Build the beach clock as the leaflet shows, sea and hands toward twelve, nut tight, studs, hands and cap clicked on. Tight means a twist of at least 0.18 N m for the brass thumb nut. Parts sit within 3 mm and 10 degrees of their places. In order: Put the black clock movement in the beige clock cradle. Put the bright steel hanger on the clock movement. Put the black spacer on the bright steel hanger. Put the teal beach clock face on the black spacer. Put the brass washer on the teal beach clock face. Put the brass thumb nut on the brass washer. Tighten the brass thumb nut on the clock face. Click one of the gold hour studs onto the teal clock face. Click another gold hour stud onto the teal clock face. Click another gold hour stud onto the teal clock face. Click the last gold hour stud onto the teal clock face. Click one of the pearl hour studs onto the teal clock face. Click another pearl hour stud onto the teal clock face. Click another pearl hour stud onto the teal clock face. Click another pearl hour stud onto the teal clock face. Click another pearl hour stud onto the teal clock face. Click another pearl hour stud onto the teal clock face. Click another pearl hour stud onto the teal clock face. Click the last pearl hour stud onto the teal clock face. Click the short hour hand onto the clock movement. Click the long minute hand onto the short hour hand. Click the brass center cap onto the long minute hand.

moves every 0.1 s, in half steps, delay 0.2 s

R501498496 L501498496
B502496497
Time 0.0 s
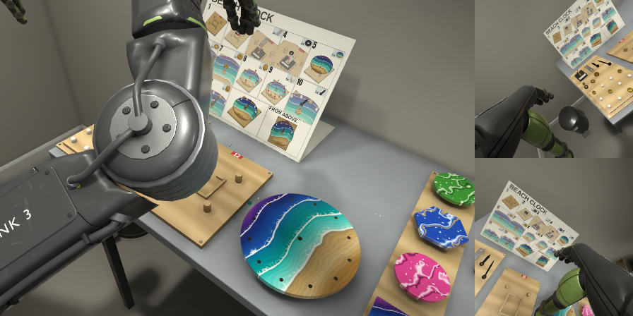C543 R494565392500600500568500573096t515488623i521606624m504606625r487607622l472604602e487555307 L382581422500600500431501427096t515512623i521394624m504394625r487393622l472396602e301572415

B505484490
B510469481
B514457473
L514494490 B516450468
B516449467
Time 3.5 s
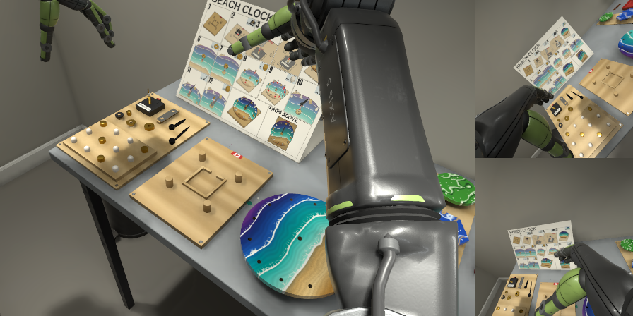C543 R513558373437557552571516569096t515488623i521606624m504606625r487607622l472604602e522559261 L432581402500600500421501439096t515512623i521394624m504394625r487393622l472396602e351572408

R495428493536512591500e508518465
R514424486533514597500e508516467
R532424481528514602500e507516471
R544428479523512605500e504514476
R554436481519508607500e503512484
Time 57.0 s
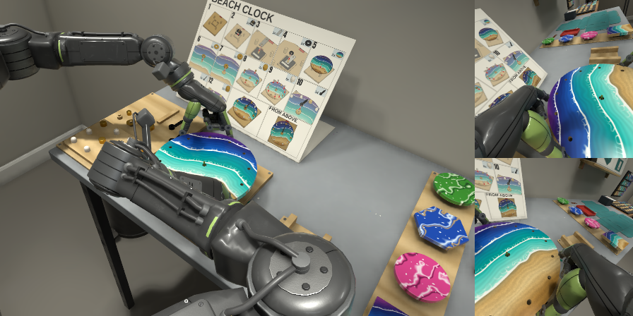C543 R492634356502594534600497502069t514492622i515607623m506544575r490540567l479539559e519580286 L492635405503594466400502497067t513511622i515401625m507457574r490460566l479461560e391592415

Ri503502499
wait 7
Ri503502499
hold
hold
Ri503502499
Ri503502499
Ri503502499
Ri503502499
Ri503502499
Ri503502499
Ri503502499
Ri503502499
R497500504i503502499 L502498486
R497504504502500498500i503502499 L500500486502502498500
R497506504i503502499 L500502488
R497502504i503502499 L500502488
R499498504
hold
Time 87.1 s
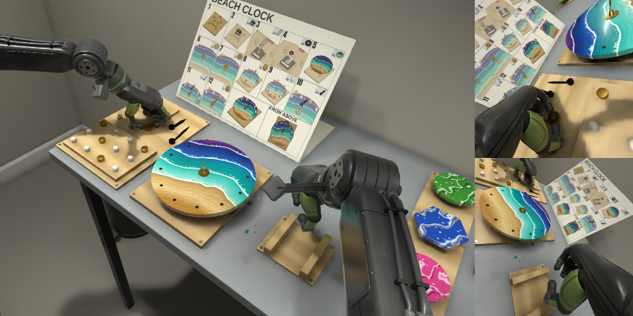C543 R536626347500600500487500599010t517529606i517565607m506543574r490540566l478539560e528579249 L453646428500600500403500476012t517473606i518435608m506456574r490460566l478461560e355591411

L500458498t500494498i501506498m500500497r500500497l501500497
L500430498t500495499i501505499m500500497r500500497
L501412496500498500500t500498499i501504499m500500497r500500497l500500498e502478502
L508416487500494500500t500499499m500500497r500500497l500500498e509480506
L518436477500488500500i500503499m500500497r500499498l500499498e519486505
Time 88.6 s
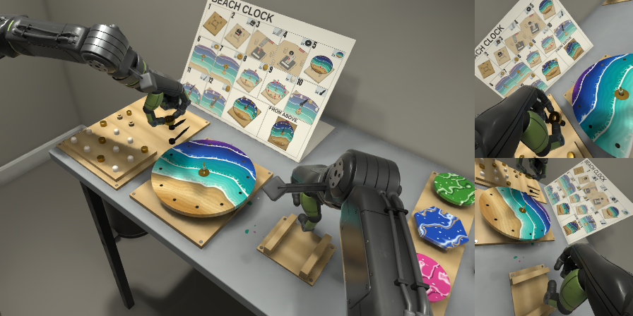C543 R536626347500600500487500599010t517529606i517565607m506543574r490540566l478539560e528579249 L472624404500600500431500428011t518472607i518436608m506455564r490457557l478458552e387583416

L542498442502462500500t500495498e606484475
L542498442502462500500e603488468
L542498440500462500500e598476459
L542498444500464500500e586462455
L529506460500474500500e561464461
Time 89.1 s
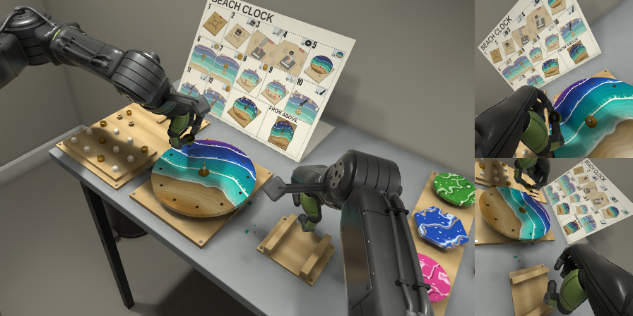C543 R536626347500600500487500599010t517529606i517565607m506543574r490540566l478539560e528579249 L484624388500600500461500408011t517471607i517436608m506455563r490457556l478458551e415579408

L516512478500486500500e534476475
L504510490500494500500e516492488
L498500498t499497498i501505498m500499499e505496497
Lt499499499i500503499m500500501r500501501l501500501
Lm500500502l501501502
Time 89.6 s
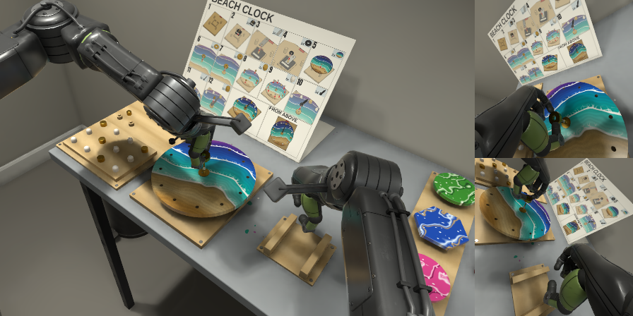C543 R536626347500600500487500599010t517529606i517565607m506543574r490540566l478539560e528579249 L490626381499600500478500402011t518471607i517436608m506455563r490457556l478458551e425573402

L498500500m500501503r500501502
L498508502
L496518501e498500502
L496528501e500492498
L498530502e502500498
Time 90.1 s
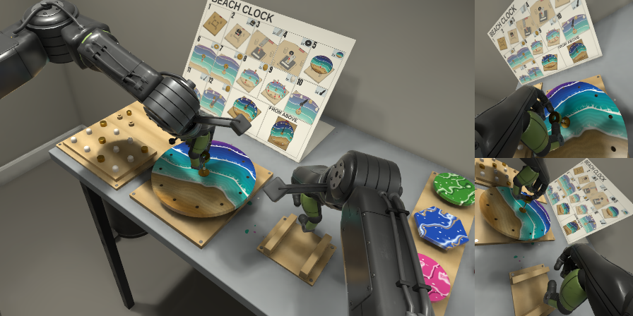C543 R536626347500600500487500599010t517529606i517565607m506543574r490540566l478539560e528579249 L490628381499600500478500402011t517471607i517435608m506456566r490458558l479459553e424574402

L498526500e502506500
L498518500e502508500
L496512499
L496510499
Li501505498m500500501r500500501l500500501
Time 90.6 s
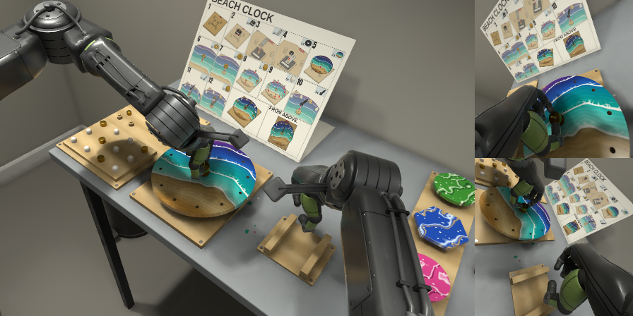C543 R536626347500600500487500599010t517529606i517565607m506543574r490540566l478539560e528579249 L490634381500600500478500403011t517471606i517435608m506456566r490458558l479459553e425574402

Lt500498500m500499500r499500500
Li501506498m500500499r500500499l500499499
Lt500497499i501507497m500499498r500499498
L498508502t500496499m500500497r500499498l500499498
Li501507497
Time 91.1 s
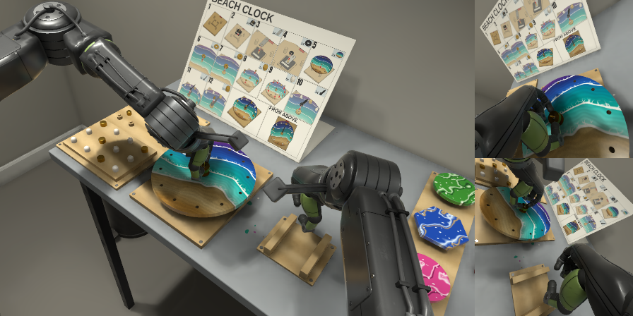C543 R536626347500600500487500599010t517529606i517565607m506543574r490540566l478539560e528579249 L490635381500600500478500403010t517471605i517435608m506456566r490458558l478459553e425574402

Lr500500499
Lr500500499
hold
L496508501
hold
hold
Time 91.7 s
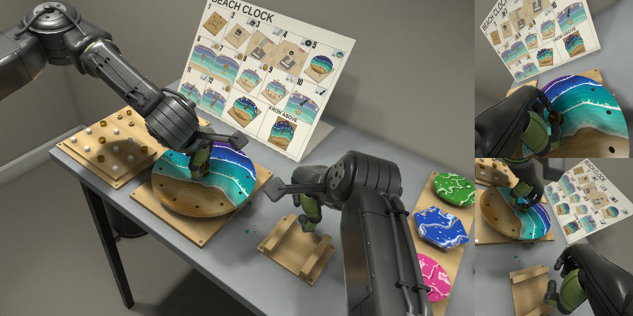C543 R536626347500600500487500599010t517529606i517565607m506543574r490540566l478539560e528579249 L490635381500600500478500403011t517471605i518435607m506455563r490457556l478458551e425574402

L496508499
hold
L498508500500500500500
hold
hold
L500508502
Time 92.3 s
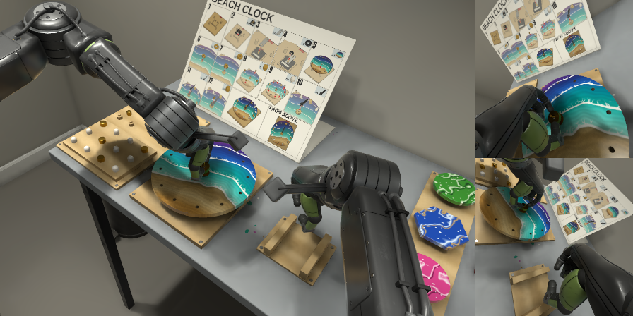C543 R536626347500600500487500599010t517529606i517565607m506543574r490540566l478539560e528579249 L490635381500600500478500402011t517471605i517435608m506455563r490457556l478458551e425574402

hold
L498508502
L496508501
hold
hold
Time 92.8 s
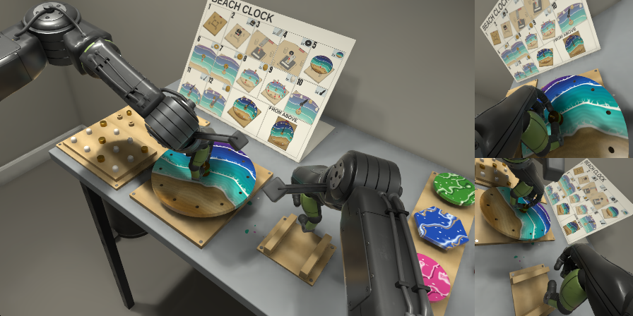C543 R536626347500600500487500599010t517529606i517565607m506543574r490540566l478539560e528579249 L490635381500600500478500403011t517471605i517435608m506455563r490457556l478458551e425574402

L496508501
hold
L494508501
hold
L496508499
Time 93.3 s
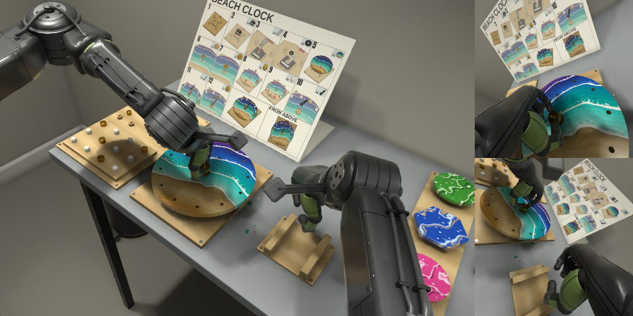C543 R536626347500600500487500599010t517529606i517565607m506543574r490540566l478539560e528579249 L490635381501600500478500403011t517471605i517434608m506455563r490457556l478458551e425574402

L496508497
L498508498
L500508500
hold
L500508502
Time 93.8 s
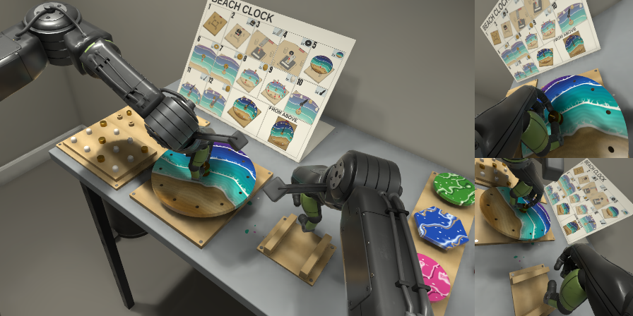C543 R536626347500600500487500599010t517529606i517565607m506543574r490540566l478539560e528579249 L490635381500600500478500402011t517471605i517434608m506455563r490457556l478458551e425575402

L497508504
hold
L495508503
L493508503
L496508501
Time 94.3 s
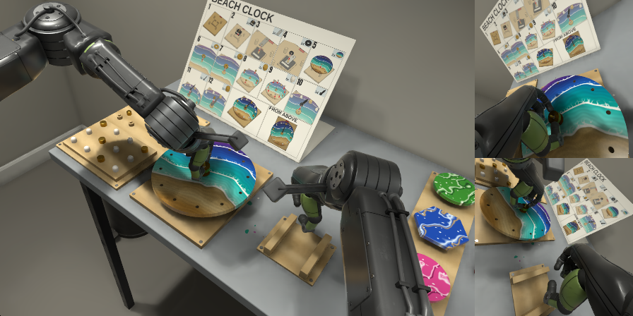C543 R536626347500600500487500599010t517529606i517565607m506543574r490540566l478539560e528579249 L490635381500600500478500403011t517471605i517434608m506455563r490457556l478458551e425575402

hold
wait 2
L496508499
L494508497
L496508497
L498508498
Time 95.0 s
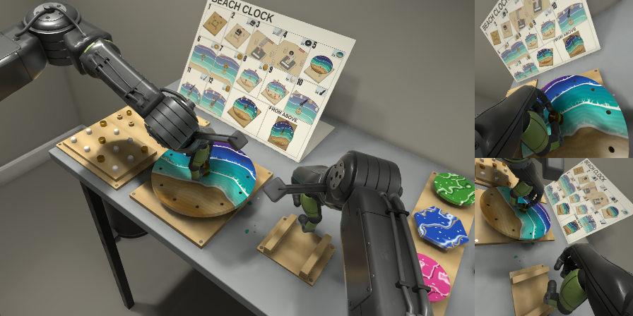C543 R536626347500600500487500599010t517529606i517565607m506543574r490540566l478539560e528579249 L490635381501600500478500402011t517471605i517434608m506455563r490457556l478458551e425575402

L500508500t500497500i501509496
L500508502
L499508504
hold
L497508504
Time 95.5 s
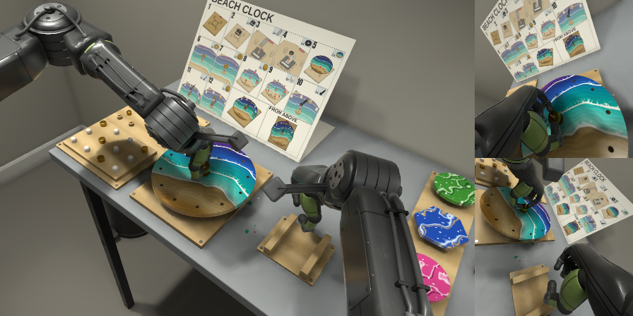C543 R536626347500600500487500599010t517529606i517565607m506543574r490540566l478539560e528579249 L490635381500600500478500403011t516471605i517435607m506455563r490457556l478458551e425575402

L495508503
L493508503
L494508501
L494508499
hold
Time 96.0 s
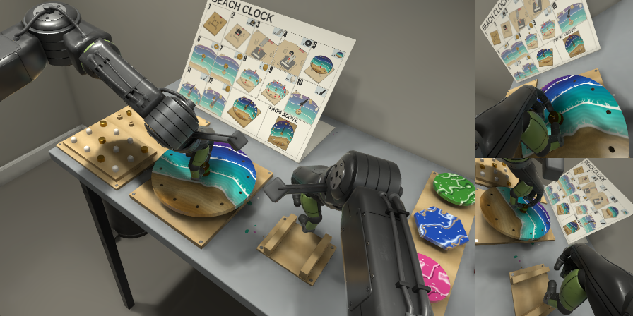C543 R536626347500600500487500599010t517529606i517565607m506543574r490540566l478539560e528579249 L490635381501600500478500403011t517471606i518435607m506455563r490457556l478458551e425575403

L498504500t500497499i501506498
L500502500t500496499i501507498
hold
hold
hold
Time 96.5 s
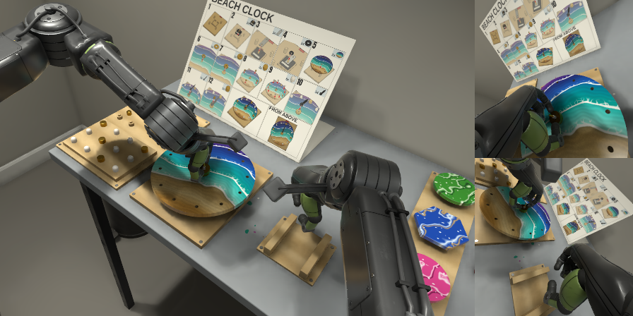C543 R536626347500600500487500599010t517529606i517565607m506543574r490540566l478539560e528579249 L490635381500600500478500402011t517472607i518436607m506455563r490457556l478458551e425575402

L500504498
L502504500
L502502502
L499502504
L495504503
L493504503
hold
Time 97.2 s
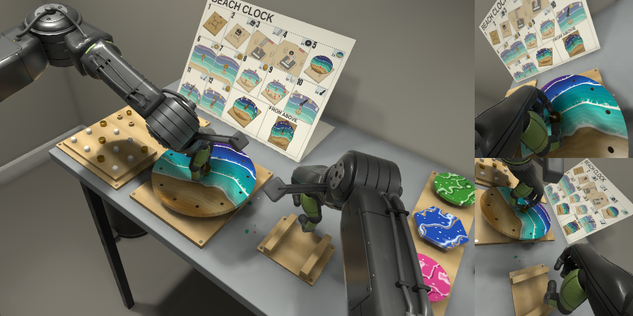C543 R536626347500600500487500599010t517529606i517565607m506543574r490540566l478539560e528579249 L490635381500600500478500403011t517472607i518436607m506455563r490457556l478458551e425575402

L492504499
hold
L496504497
L499504496
L501504496t500495498i501506498
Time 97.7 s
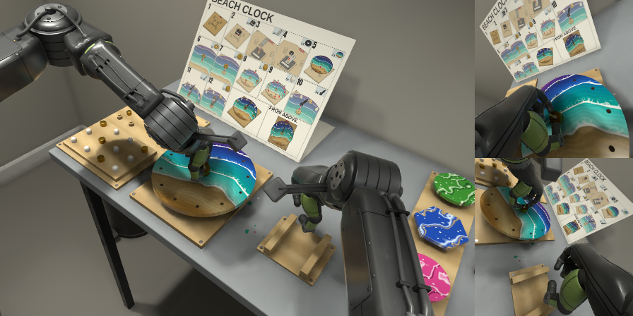C543 R536626347500600500487500599010t517529606i517565607m506543574r490540566l478539560e528579249 L490635381500600500478500402011t517472607i518436607m506455563r490457556l478458551e425575403

L500504498
L498504500
L498504502
hold
L496504501
hold
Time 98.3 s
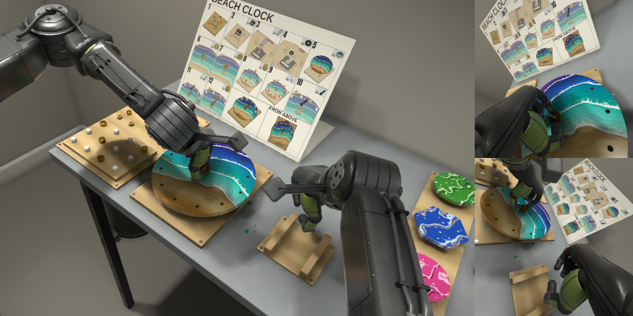C543 R536626347500600500487500599010t517529606i517565607m506543574r490540566l478539560e528579249 L490635381500600500478500403011t517472607i518436607m506455563r490457556l478458551e425575402

hold
L498498500500500500500
hold
hold
hold
L498498500
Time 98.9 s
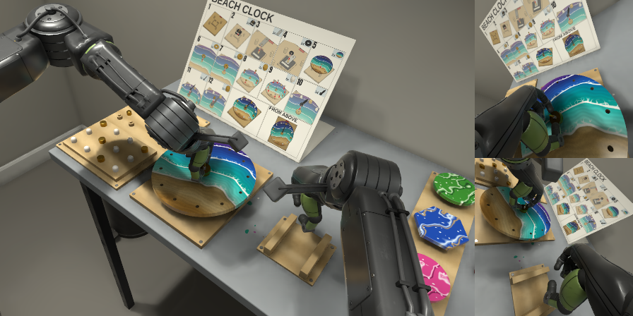C543 R536626347500600500487500599010t517529606i517565607m506543574r490540566l478539560e528579249 L490635381500600500478500403011t517472607i518436608m506455563r490457556l478458551e425575402

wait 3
Lt501496498i501504498
L498500500t500499500i500501500
L496502501t500501500i500499500
Lt499504500i499496500
Lt499505500
L498500500
Lt500501500i500498500m500501504r500502503l501502502
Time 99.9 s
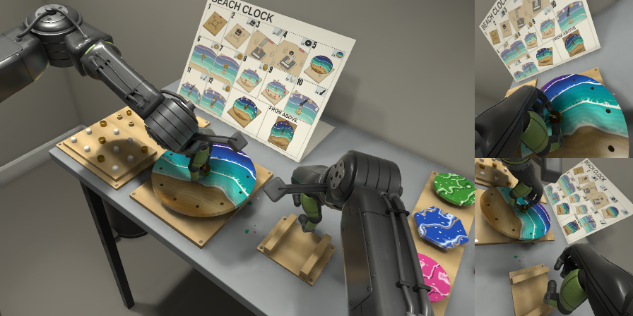C543 R536626347500600500487500599010t517529606i517565607m506543574r490540566l478539560e528579249 L490636381500600500478500403016t516475607i517433608m506455563r490457556l478458551e425575403

L498498500m500501507r500503504l501502503
L498498500500490500500t501499500m500502507r500502506l501502506
L500498500500458500500m500500506r500500504e533482473
L502498498500426500500m500500505r500500503e553456450
L500496498500412500500r500500502l500500502e558462443
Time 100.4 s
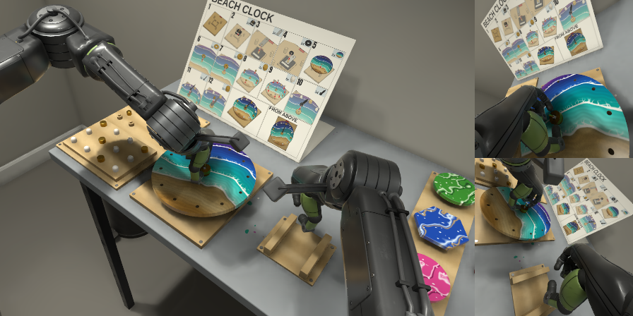C543 R536626347500600500487500599010t517529606i517565607m506543574r490540566l478539560e528579249 L490636381500600500492500400017t517476607i517431608m506457571r490460562l479461557e428574400

L498496498500418500500r500500502l500500502e546480453
L498496498500452500500r500500502
L498496500500484500500r500500502
hold
hold
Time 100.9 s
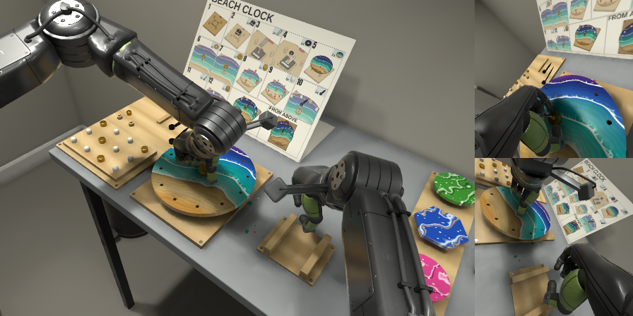C543 R536626347500600500487500599010t517529606i517565607m506543574r490540566l478539560e528579249 L490636381500600500545500411017t517476607i517431608m506457574r490460565l478461559e437569391

hold
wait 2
L498500500t500495499i500505500
hold
Li500505500
Lt500502500i500501500
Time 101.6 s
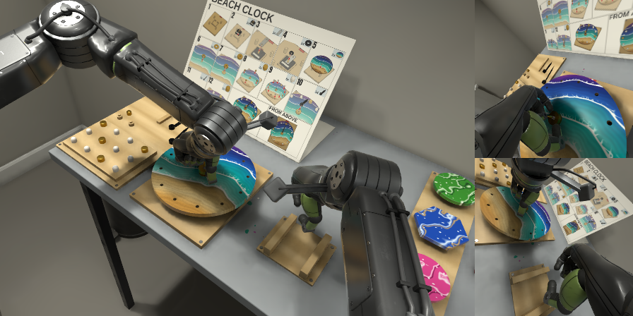C543 R536626347500600500487500599010t517529606i517565607m506543574r490540566l478539560e528579249 L490636381500600500545500411012t517473606i517434608m506457574r490460566l478461559e437569391

Lt500499499i500503498m500500499r500500499
Lt500495498i501506497m500500497r500500497l501500497
L498498502500508500500t500493498i501507497
L498498502500546500500t501494498m500500497r500500497
L497498504500588500500t501492497i501508497m500500497r500500497l501500498e456474531
L497498504500606500500t501492498m500500497l501500498
L499498504500608500500m500500497r500500497l500500498
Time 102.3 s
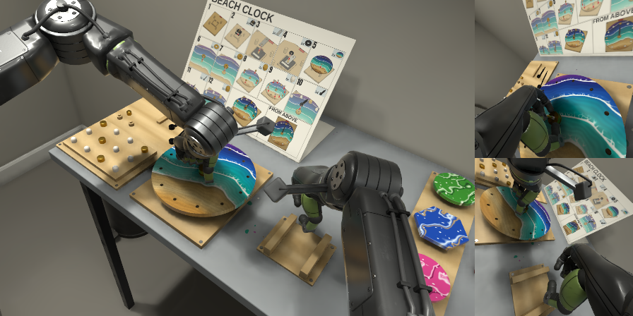C543 R536626347500600500487500599010t517529606i517565607m506543574r490540566l478539560e528579249 L490636381500600500512500401010t518472606i518436607m506457570r490460562l479461556e432566394

L499498504500608498500m500500497l500500498e421494550
L499498504498610498500m500500497r500499497l500500498
L502498502498610500500e411510546
L502498502500606500500m500499497r500499498l500499498
L502498502500594498500e440504522
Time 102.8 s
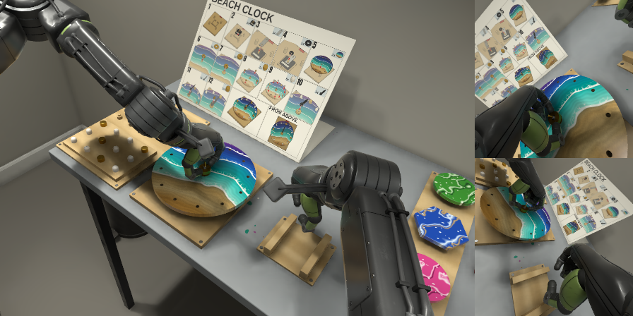C543 R536626347500600500487500599010t517529606i517565607m506543574r490540566l478539560e528579249 L491636381499600499421499439010t518472607i518436608m506457565r490459558l479461553e411565407

L500500500498580498500
L500500500498572500500t499493497m500499499r499499499l500499499
L500500500498568500500
L502500500500566500500
L502500500500564498500e500548510
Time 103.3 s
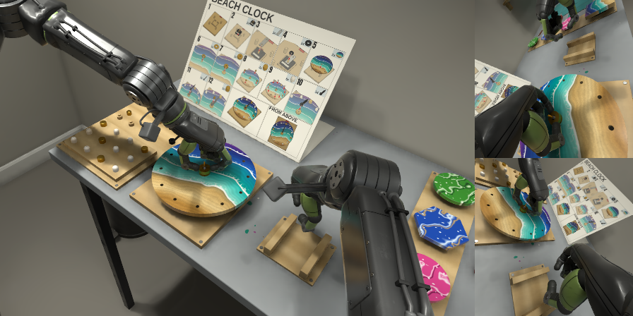C543 R536626347500600500487500599010t517529606i517565607m506543574r490540566l478539560e528579249 L491636381499600500401499511011t518471607i518436608m506455563r490458556l478459551e400567412

L502500500498568500500
L500500498498574500500
L500500498498578500500
L500500498500590500500
L499500496500602500500e581530473
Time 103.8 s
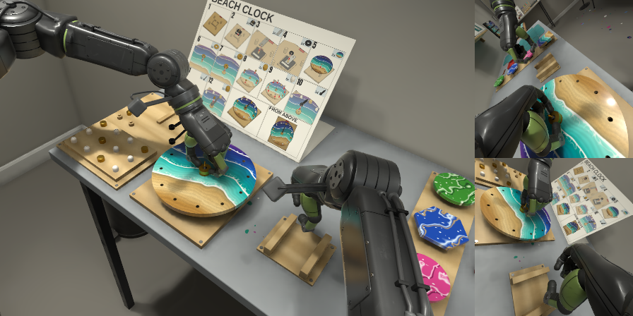C543 R536626347500600500487500599010t517529606i517565607m506543574r490540566l478539560e528579249 L492636381500600500429500570011t518471606i518436608m506455563r490458556l478459551e404581413

L499500496500610500500
L499500494500612500500
L497500493500610502500e601506438
L495500495500610502500
L495500495502612502500
